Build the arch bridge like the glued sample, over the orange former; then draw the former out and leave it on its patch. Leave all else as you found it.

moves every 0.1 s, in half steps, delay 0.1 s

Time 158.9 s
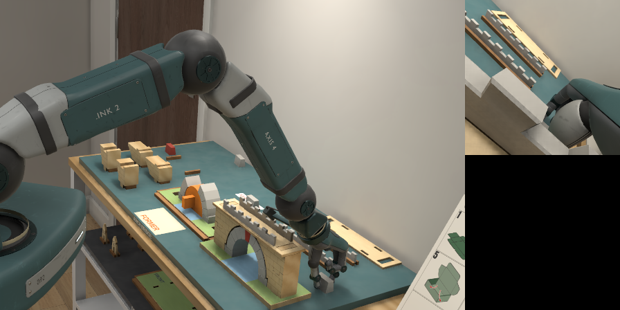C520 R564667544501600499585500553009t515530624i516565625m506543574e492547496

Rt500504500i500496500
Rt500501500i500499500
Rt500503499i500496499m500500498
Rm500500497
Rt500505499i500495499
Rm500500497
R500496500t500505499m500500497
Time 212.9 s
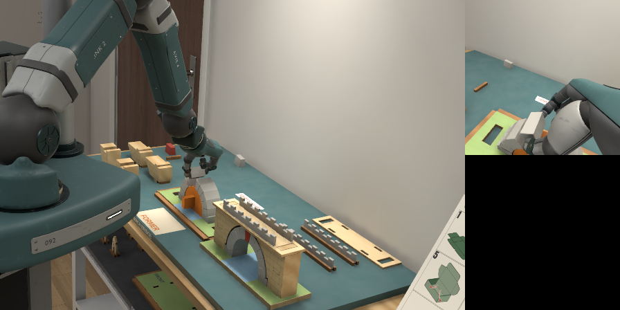C520 R493645628477589540587500550022t515520624i515571626m507543569e459526549

R500506500
hold
hold
hold
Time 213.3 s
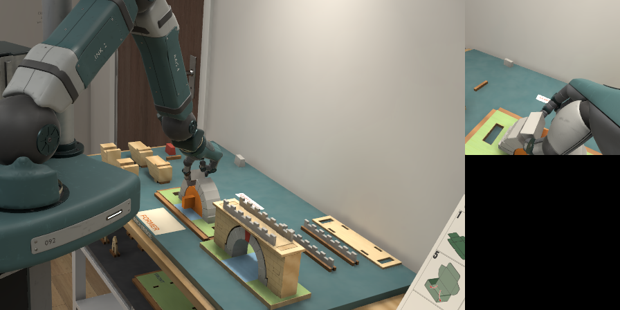C520 R493647629477589540587500550022t515520624i515571626m507543569e460527550

R498506500502502500500
R498514502504502501500
R498516502
R498514502
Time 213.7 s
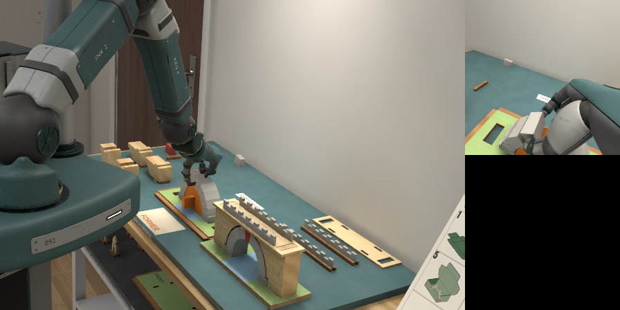C520 R493649629477588542587500549022t515520624i515571626m507543569e460528551

R496510503
R498506502
hold
hold
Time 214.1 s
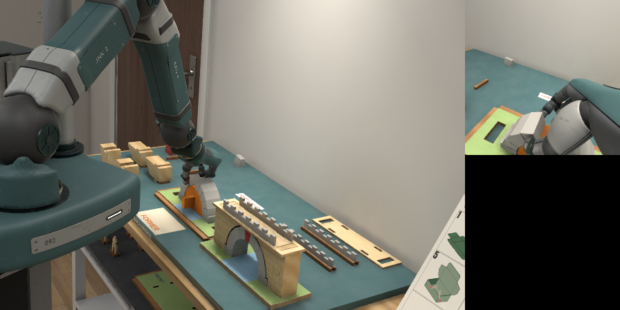C520 R492651630477588542587500549022t515520624i515571626m507543569e461530552

hold
R498500500t501502500i500498500
Rt500499500i500499500
Rt500498500i500502500
